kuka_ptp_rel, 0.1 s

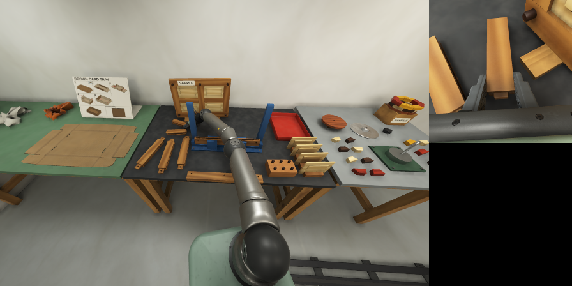R joints 9 96 88 30 126 -46 -51, 862 213 18, 43 63 -65, 83 -56 0, 35. Torso joints 514. Base. Head -9 47. Camera 11 137 705, 67 -11 -73, -16 -99 0

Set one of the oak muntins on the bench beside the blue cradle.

PTP_REL {A1 0.81, A2 -1.26, A3 -0.37, A4 1.73, A5 -0.28, A6 -0.20, A7 1.68}
GRIP(25.7)
